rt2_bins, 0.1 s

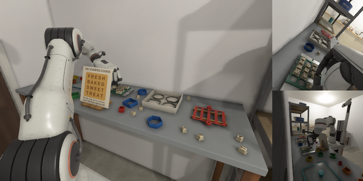R 632 255 866, 3 -13 -99, -7 -99 13, 0, tips 25 51 155, 26 80 157, 9 64 89, -14 61 80, -31 59 72. Base. Camera -25 -268 1189, 81 44 -39, 47 -88 -2

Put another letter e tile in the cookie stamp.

0 128 128 125 128 128 129 255 128 128 128 128 128 128 128 128 128 128 128 128 128 128 128 128 128 128
